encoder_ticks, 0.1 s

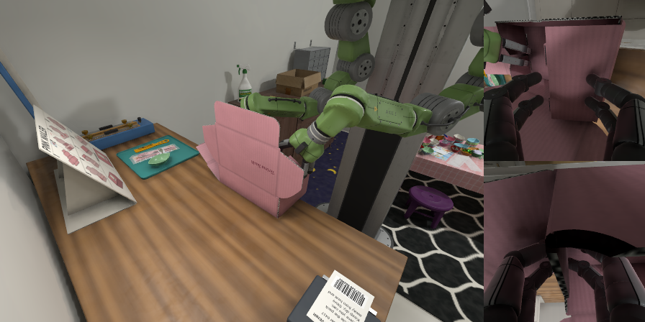R joints 27 -29 60 70 40 -94 -88, 506 -349 801, 42 1 -91, 1 100 1, 0, tips 19 -4 141, 18 9 142, -18 7 144, -18 -7 144. L joints -28 -10 73 45 59 -107 -24, 500 -132 909, 6 -51 -86, 1 86 -51, 58, tips 18 36 146, 18 -38 147, -18 -38 147, -18 38 147. Torso joints 696. Base. Camera 989 162 1287, -60 -59 -54, -69 72 -1
2355,1720,2729,2843,2505,981,1046,0,19,-4,141,18,9,142,-18,7,144,-18,-7,144,1732,1932,2878,2558,2714,831,1769,58,18,36,146,18,-38,147,-18,-38,147,-18,38,147,696,0,0,2048

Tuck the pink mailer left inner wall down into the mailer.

2360,1722,2698,2836,2500,1024,1016,0,19,0,140,18,-6,137,-18,-6,138,-18,7,137,1732,1936,2871,2555,2712,838,1765,67,18,43,147,18,-40,147,-18,-40,147,-18,40,147,695,0,0,2048
